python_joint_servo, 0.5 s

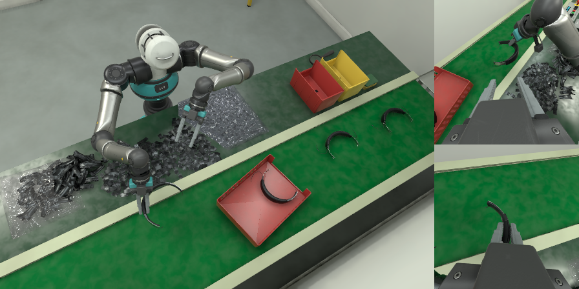R joints 71 37 -37 82 37 -101 37, 587 -304 145, 53 -23 -82, -34 -94 4, 16. L joints 107 31 -74 104 -89 68 -150, 446 -63 271, 44 -57 -69, -77 -64 4, 48. Torso joints 52. Camera 979 -338 1354, -37 31 -87, 49 87 10
right.servo_j([1.237, 0.639, -0.650, 1.423, 0.638, -1.770, 0.638])
right.gripper.move(0.016)
left.servo_j([1.873, 0.544, -1.293, 1.808, -1.545, 1.182, -2.620])
left.gripper.move(0.048)
torso.move(0.052)

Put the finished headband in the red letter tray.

right.servo_j([1.295, 0.548, -0.608, 1.494, 0.835, -1.749, 0.396])
right.gripper.move(0.000)
left.servo_j([1.878, 0.543, -1.297, 1.814, -1.540, 1.173, -2.618])
